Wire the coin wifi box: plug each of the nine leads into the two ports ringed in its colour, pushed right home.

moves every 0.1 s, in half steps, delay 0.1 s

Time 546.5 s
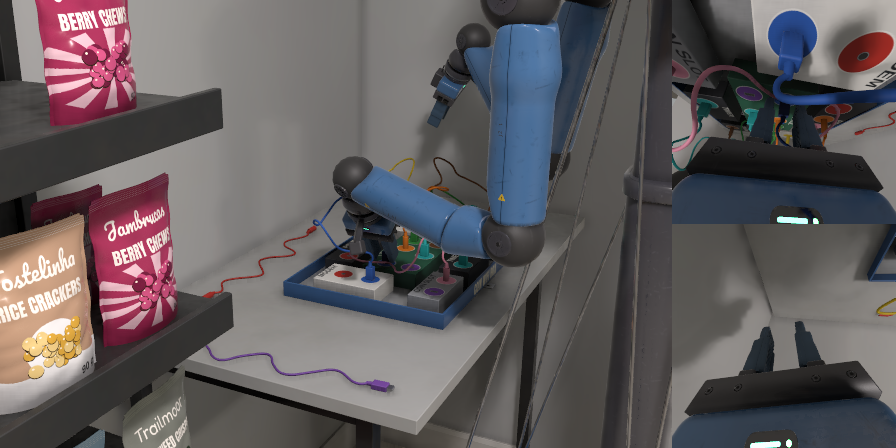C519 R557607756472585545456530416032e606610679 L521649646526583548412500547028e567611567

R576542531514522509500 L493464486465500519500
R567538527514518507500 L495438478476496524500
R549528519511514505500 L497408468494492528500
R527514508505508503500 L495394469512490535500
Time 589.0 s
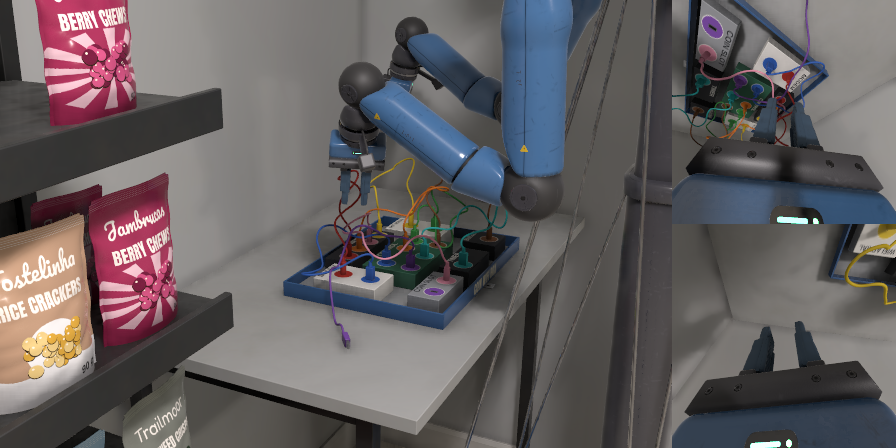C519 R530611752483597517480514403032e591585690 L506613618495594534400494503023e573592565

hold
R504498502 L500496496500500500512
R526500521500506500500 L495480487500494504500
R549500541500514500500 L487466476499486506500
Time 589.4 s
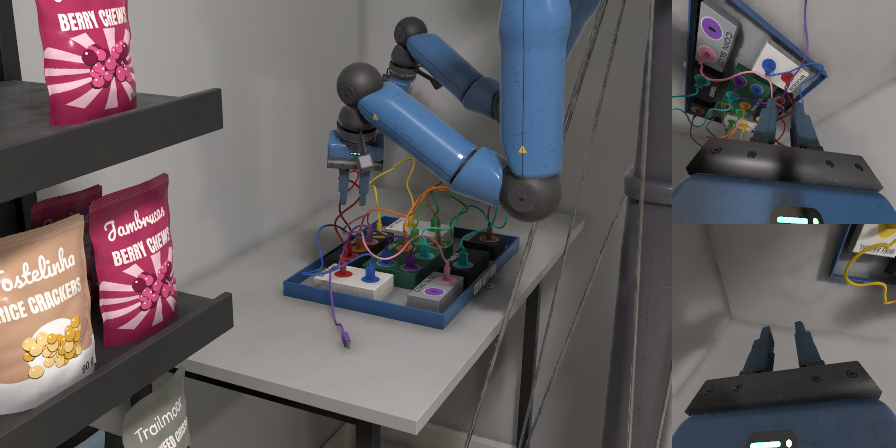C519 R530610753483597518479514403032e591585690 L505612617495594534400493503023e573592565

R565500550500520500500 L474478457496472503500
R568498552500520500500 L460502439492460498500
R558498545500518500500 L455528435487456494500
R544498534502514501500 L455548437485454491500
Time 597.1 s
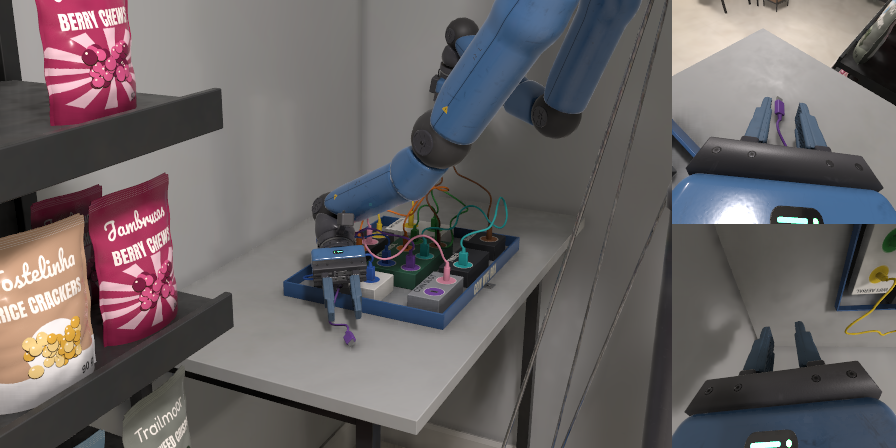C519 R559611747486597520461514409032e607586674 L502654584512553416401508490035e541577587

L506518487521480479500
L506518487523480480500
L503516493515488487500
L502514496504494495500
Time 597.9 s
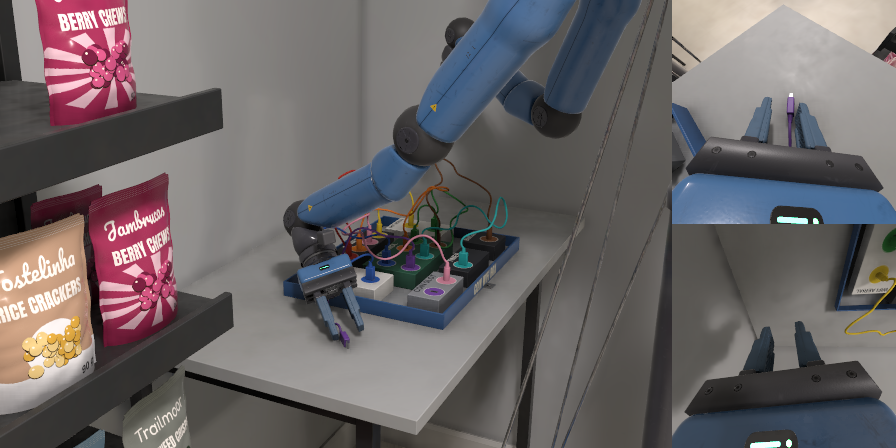C519 R559611747486597520461514409032e607586674 L503660581534562430406526477035e533575583

hold
hold
hold
L496496500495496511493
L491492500488494521500
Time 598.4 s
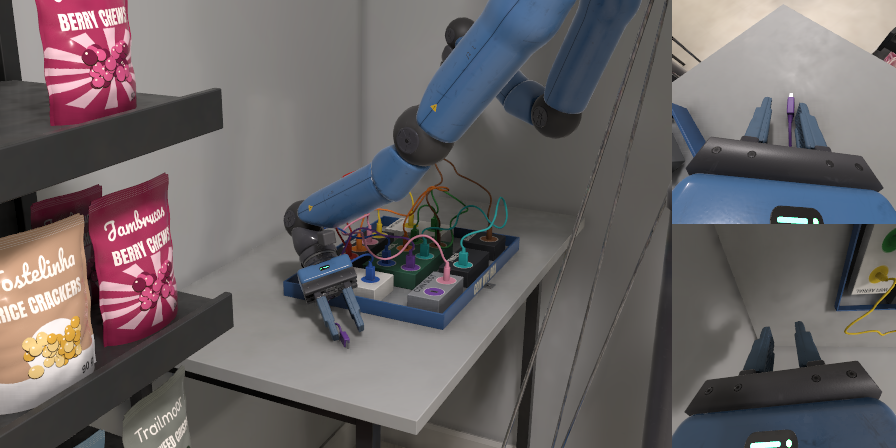C519 R559610747486597520461514409032e607586674 L503660581534563430406526478035e533575583

L489492499485492528500
L487492499484490530500
L492492498489492519500
L497494501494498508500
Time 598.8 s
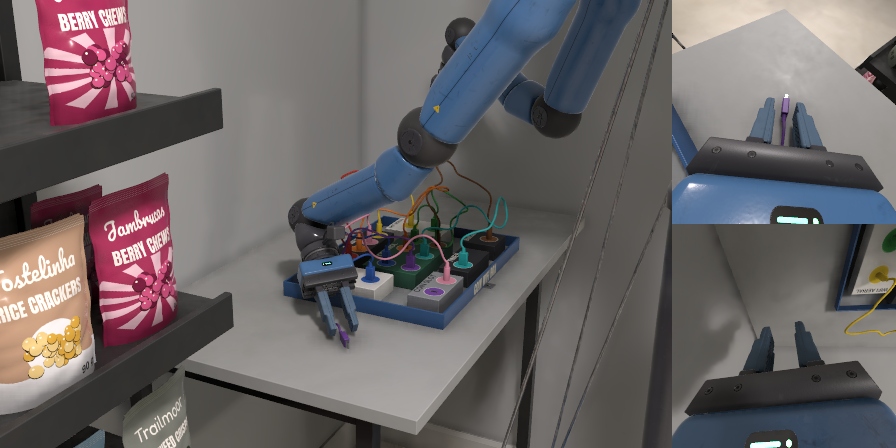C519 R559610747486597520461514409032e607586674 L501659581526561425405504470028e535575584

L500496500
L500498500500500500472
hold
L501498498
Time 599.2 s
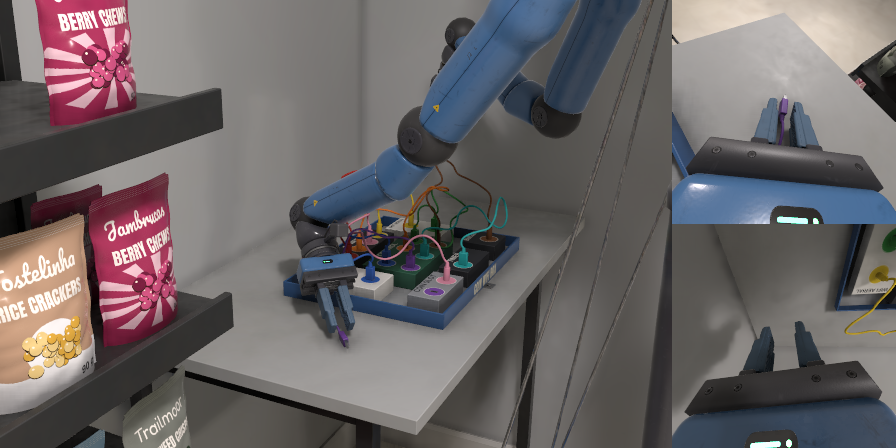C519 R559611747486597520461514409032e607586674 L500658581525560424405500469014e535575584

hold
hold
hold
hold
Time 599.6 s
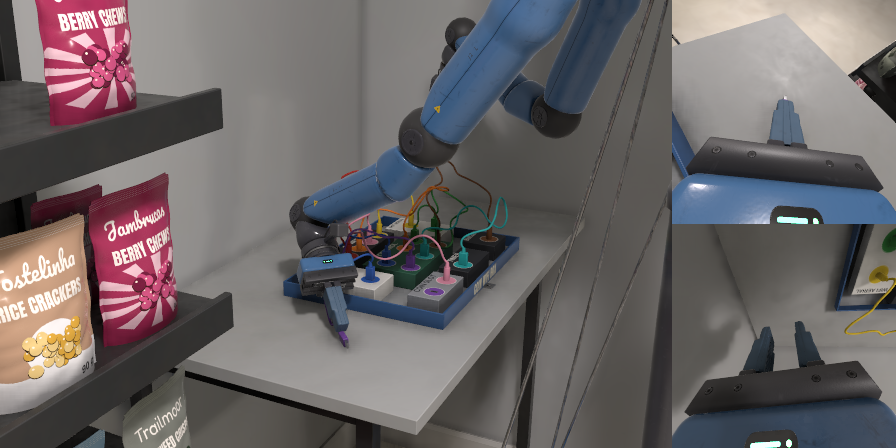C519 R559610747486597520461514409032e607586674 L501658580525560424405500469000e535576584

L500500500500500500523
hold
hold
L501498498
hold
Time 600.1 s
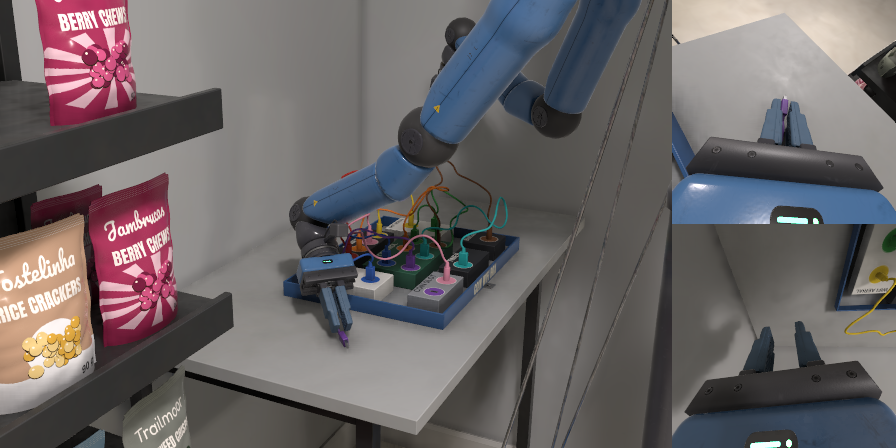C519 R559611747486597520461514409032e607586674 L501658581525560424405500469019e535575584

hold
L499498502
L496490514
L492478527
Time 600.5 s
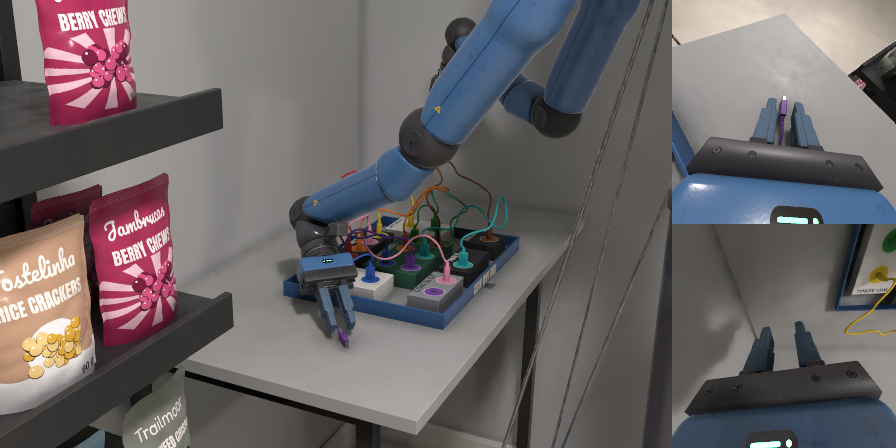C519 R559610747486597520461514409032e607586674 L501657580525560424405500469023e535576583

L487472536
L490472535
L493480523
hold
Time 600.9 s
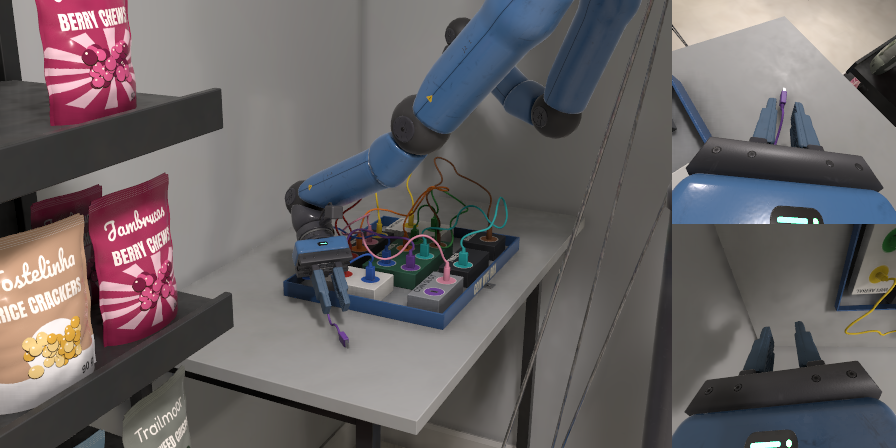C519 R559611747486597520461514409032e607586674 L498651588525560424405500469023e533571588

hold
hold
hold
hold
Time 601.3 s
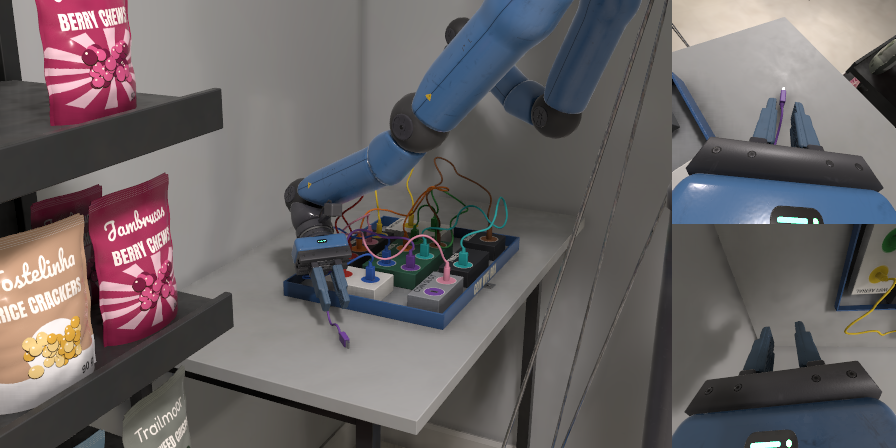C519 R559610747486597520461514409032e607586674 L498651588525560424405500469023e532571589

hold
R508476488508500506500 L479494492505498504505
R517448477517500510500 L457484484510494507500
R525428465524500516500 L438474462513488506500
R527420457527500517500 L424468446515480505500
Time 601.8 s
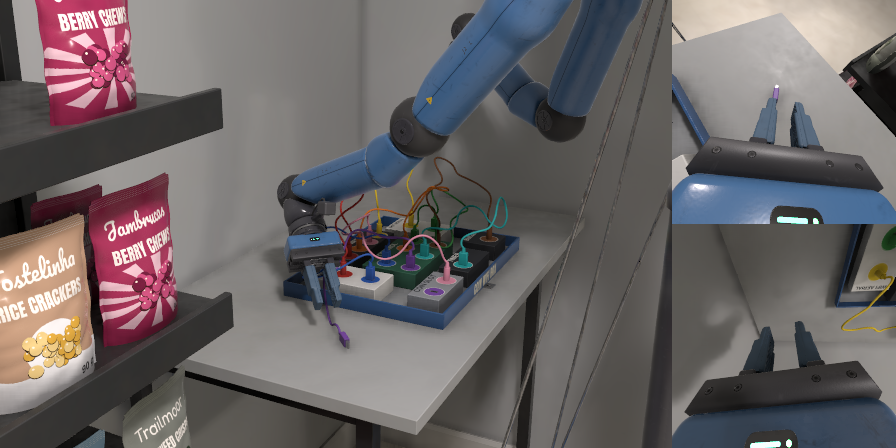C519 R561605745482595527460518410032e610587670 L493650587525563427406499467023e532572586

R525430461524500516500 L421470452528474502500
R517448473517500510500 L423472466538470504500
R508474488508500506500 L423468475534474521500
L422460483526478539500
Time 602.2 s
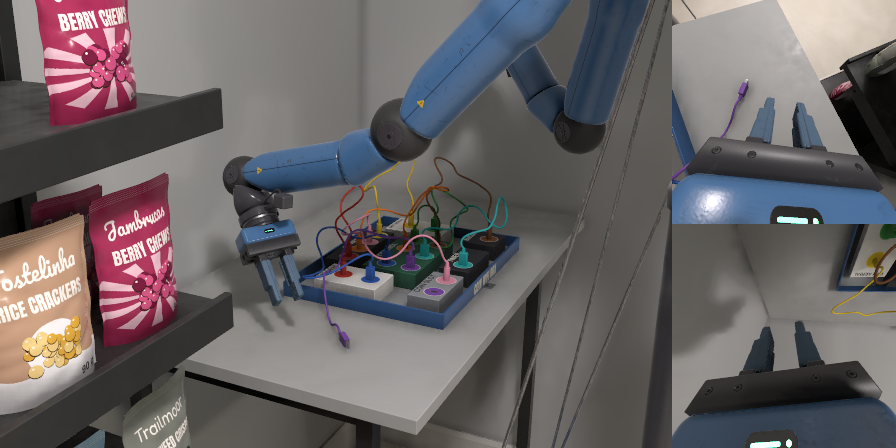C519 R566590737472586543458529414032e616591661 L476643577536577447414505449028e523571575

R502500501 L439456502523478546500
L458456520524480547500
L467450518530482545500
L470438508536486541500
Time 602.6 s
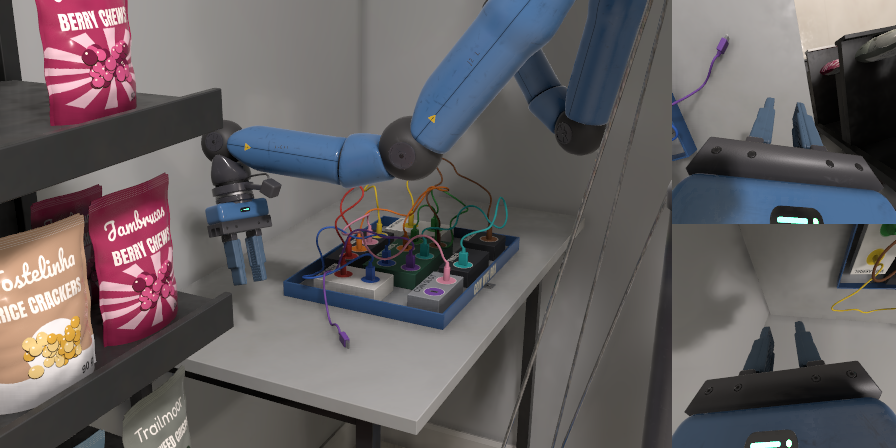C519 R566589737471585543458529414032e616591660 L462634577514594469425490435028e528577567

L474426490538490538500
L479420475534490536500
R500500500 L484430473528492531500
L491446478518496522500
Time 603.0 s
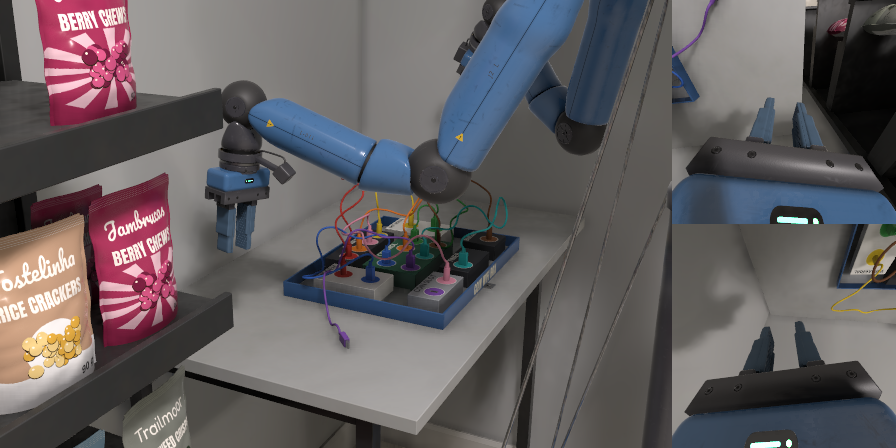C519 R566589737471585543458529414032e616591660 L456618575486599496435488425028e538584559

L494470489509498513500
L499492497
hold
hold
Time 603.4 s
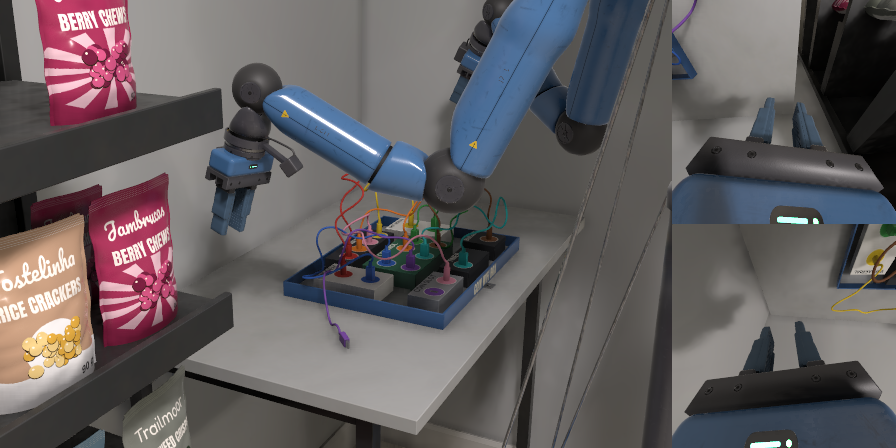C519 R566589737471585543458529414032e616591660 L455610572475597505438488423028e541586556

hold
hold
R501498498
R501498498
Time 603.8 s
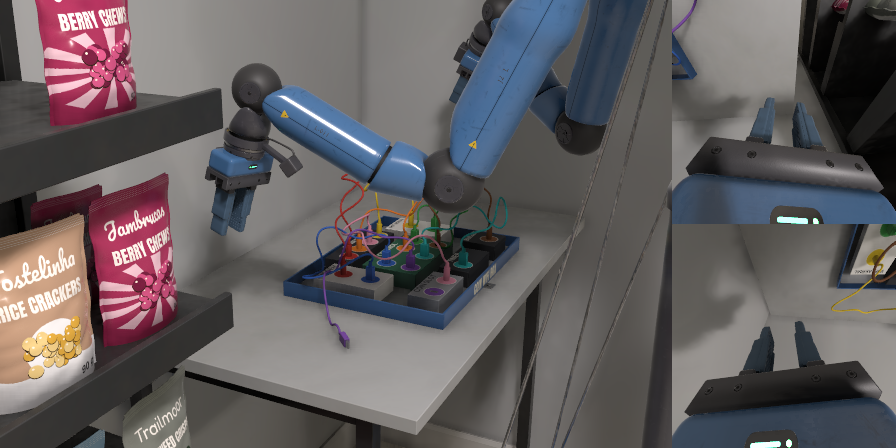C519 R566589737471585543458529414032e616591660 L455611572476597505438488423028e541586556

hold
hold
B501497500
B503486500
B507471500
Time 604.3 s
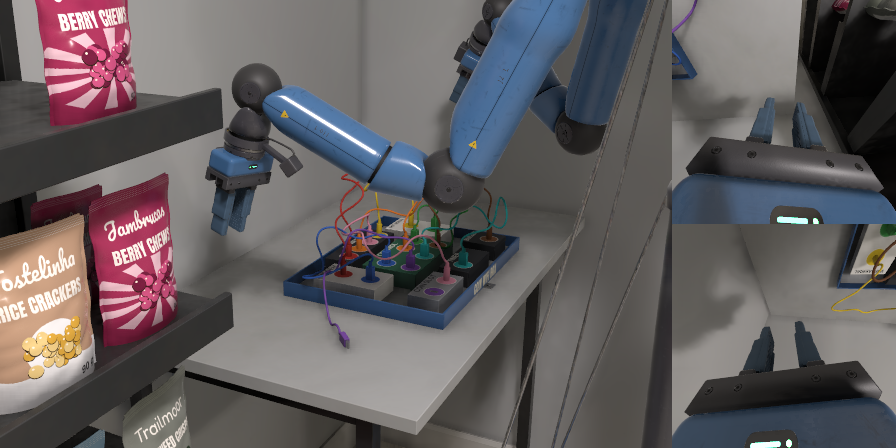C519 R566589737471585543458529414032e617591661 L455611573476597505438488423028e541586556

B512458500
B514450500
B514447500
B513450500
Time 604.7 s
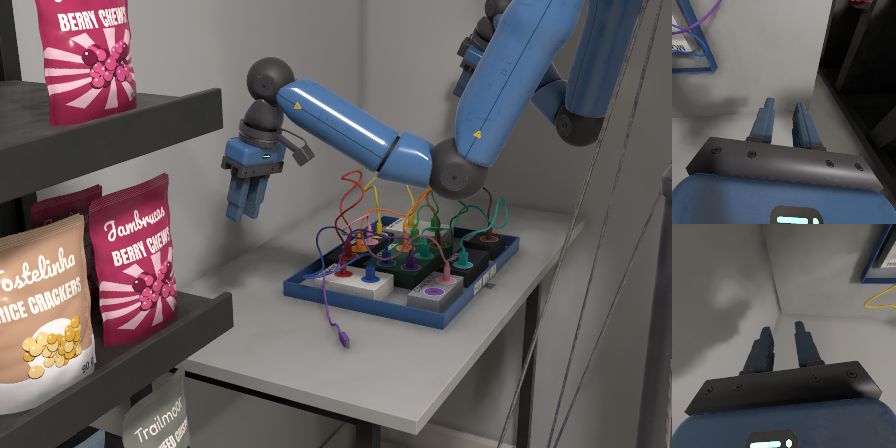C519 R571589757471585543458529414032e620591677 L460611593476597505438488423028e545586573

B511460500
B508473500
B504488500
hold
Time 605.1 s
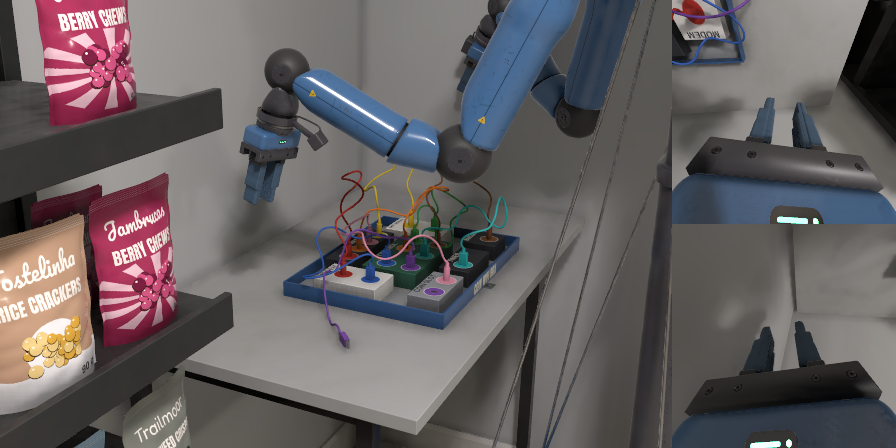C519 R575590775471586543458528414032e625591696 L464610611475597504438487423028e549586592

hold
hold
hold
hold
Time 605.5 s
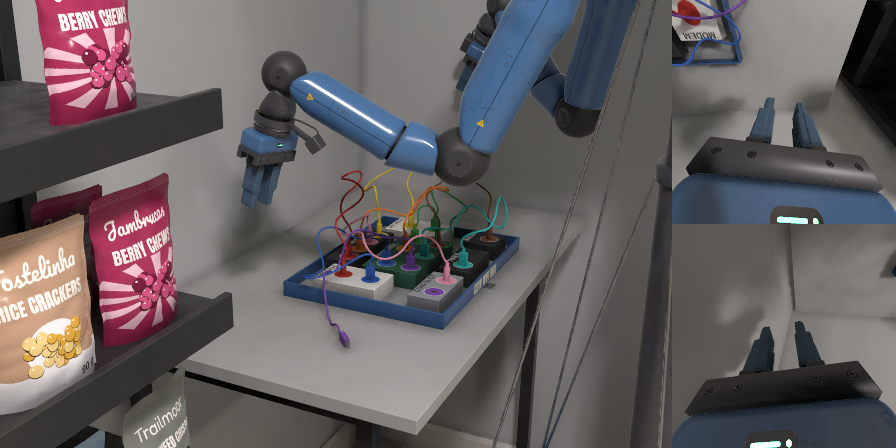C519 R574588772471585544458529414032e625591696 L463611608476597505438488423028e549586592

hold
hold
hold
hold
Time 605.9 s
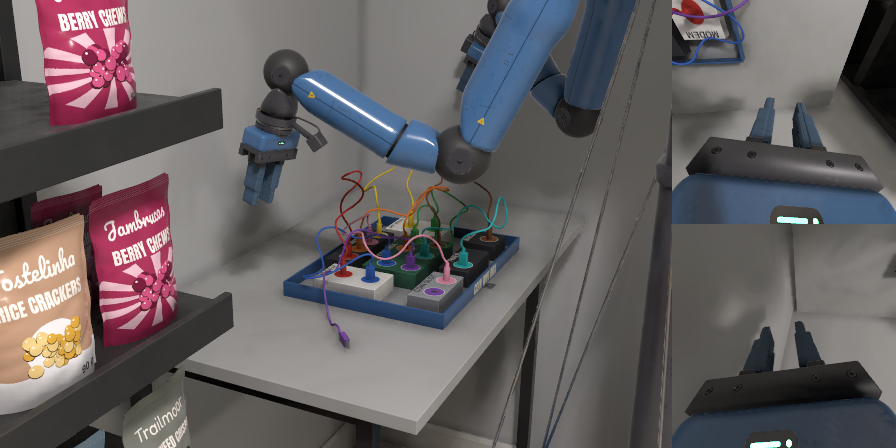C519 R575589774471585543458529414032e625591697 L463610610476597505438488423028e549586593

L514512480489504495500
L530526463475510488500
L544538450465514481500
L551544438458516476500
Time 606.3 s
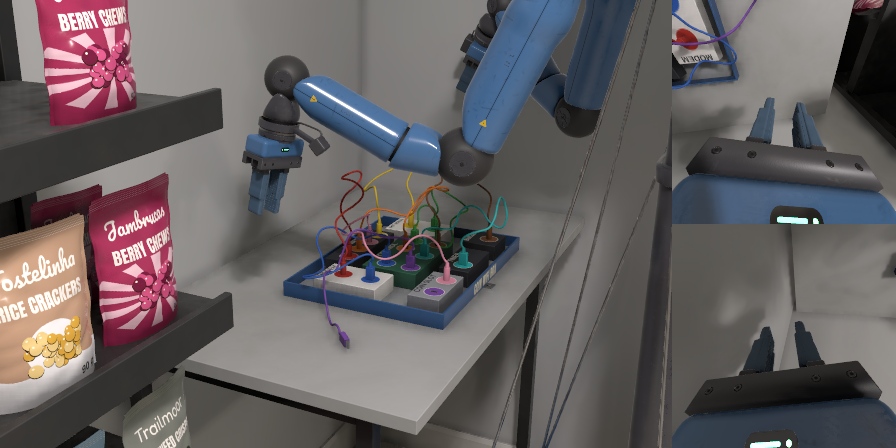C519 R575589773471585543458529414032e625591697 L467615603481598494433483428028e551586593

L555546431455516474500
L557546430455518474500
L560548433453518473500
L559548441454516472500
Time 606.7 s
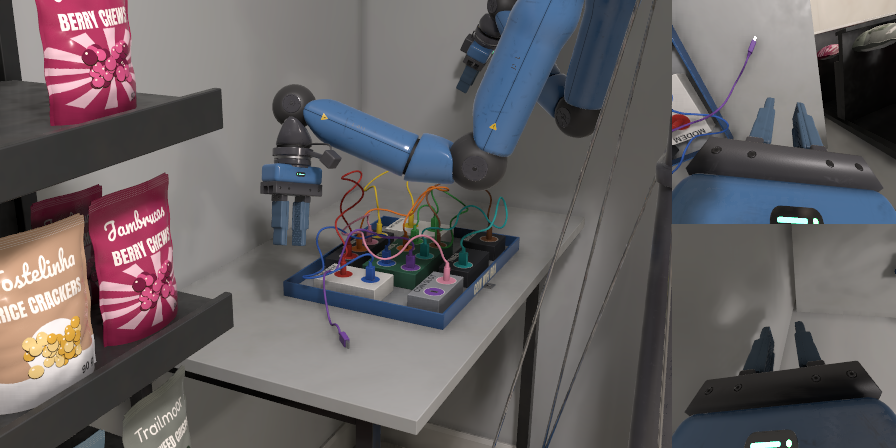C519 R575589773471585543458529414032e625591697 L478624590496594466422476443028e556588593

L559556464457514469500
L558568485459512465500
L544570501464508463500
L529566509470502466500
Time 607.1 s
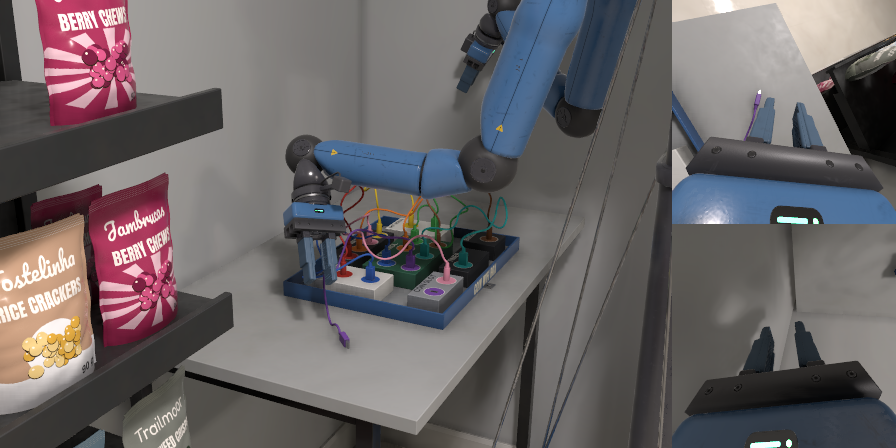C519 R575589773471585543458529414032e625591697 L493639581513573433409482462028e561589594

L522558510475500468500
L520546509480500473500
L517534506486500478500
L515524501490498484500
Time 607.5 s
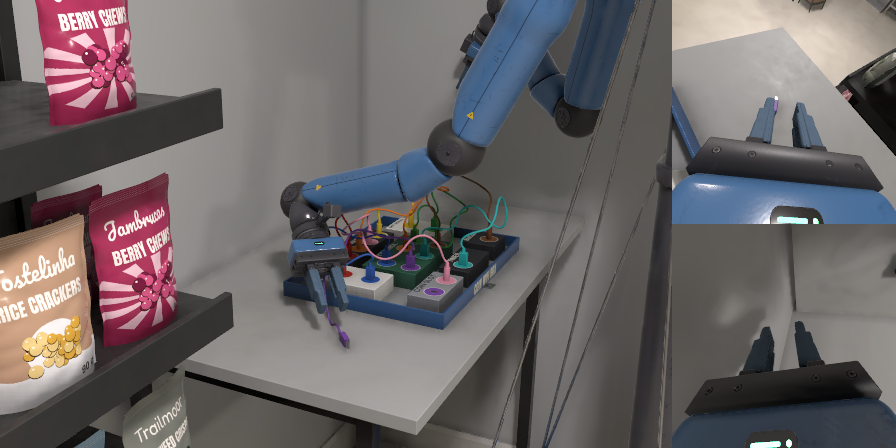C519 R574589773471585543458529414032e625591697 L497651584528554421407496465028e549584601

L512514499495498491500
hold
hold
hold
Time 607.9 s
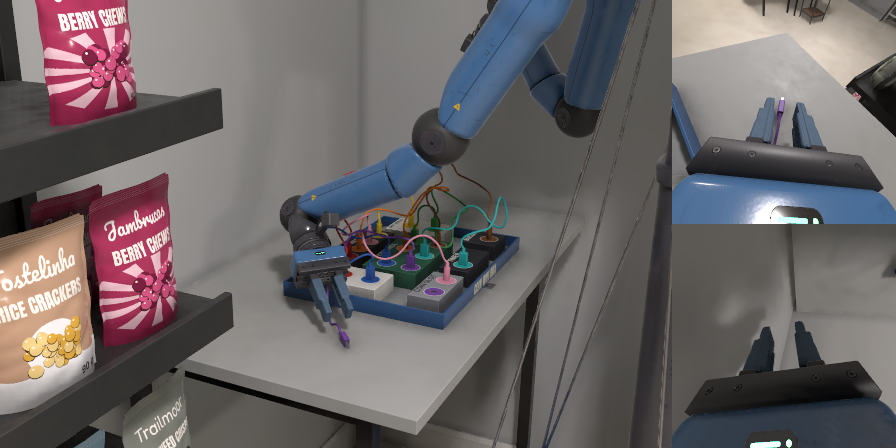C519 R575589773471585543458529414032e625591697 L499653584531550419407500464028e542580604

hold
hold
L501500503
hold
L499498502
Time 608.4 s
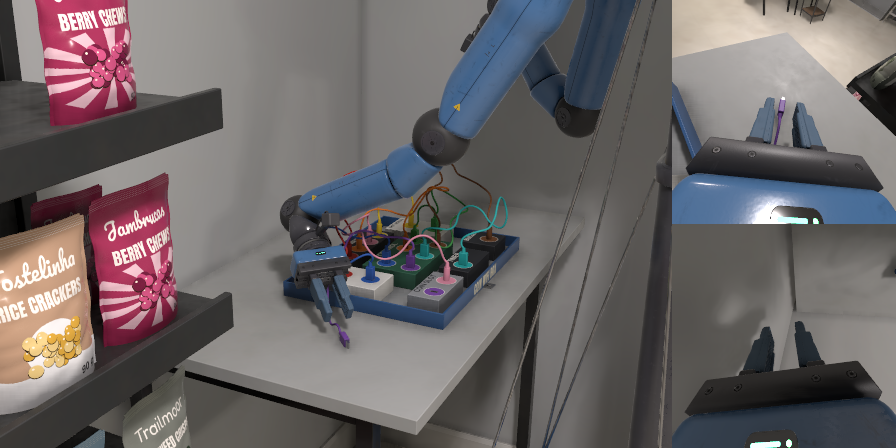C519 R575589773471585543458529414032e625591697 L499653584531550419407500464028e542580604

hold
hold
L503506493500502500500
L508514484
L510522478500502500500
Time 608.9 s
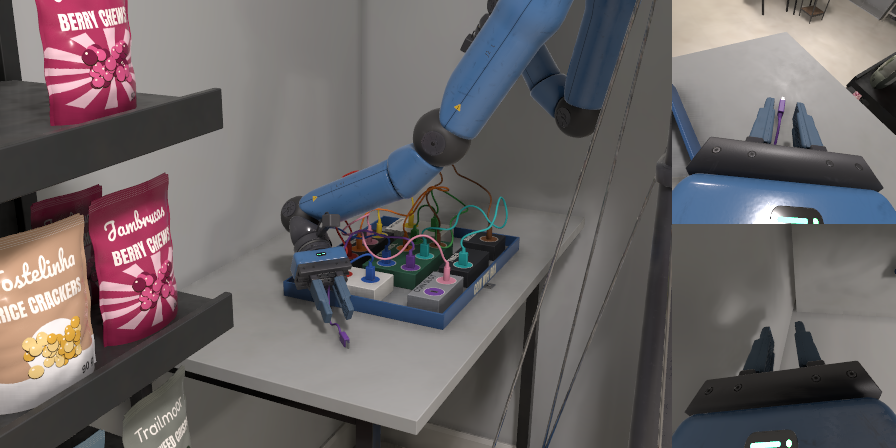C519 R575589773471585543458529414032e625591697 L499654583531550419407500464028e543581604

L508526479
L507522486
L503516495
L500512500
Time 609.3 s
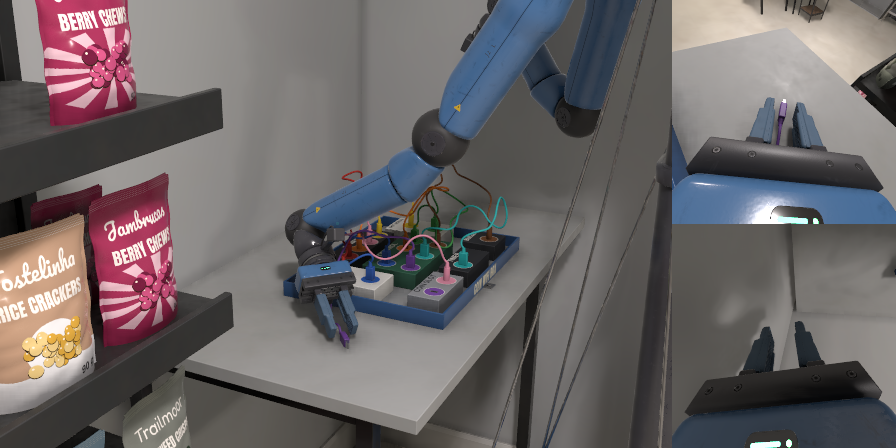C519 R575589773471585543458529414032e625591697 L501659579530550419406500465028e542580603

L499506502
hold
L500500500
hold
